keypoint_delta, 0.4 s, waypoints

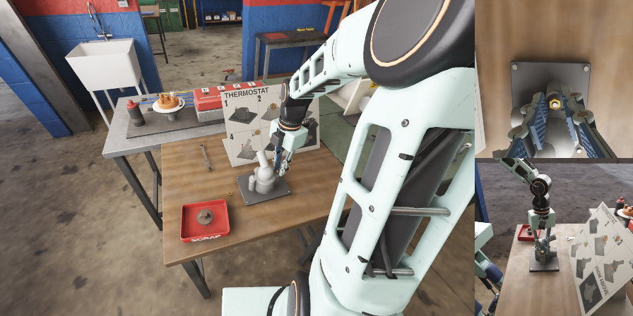R 150 501 453, 1 100 0, 55 0 -84, 21. Base. Camera 1459, 0 71 71, 100 0 0

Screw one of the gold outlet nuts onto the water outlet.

R497500503502500470496500530
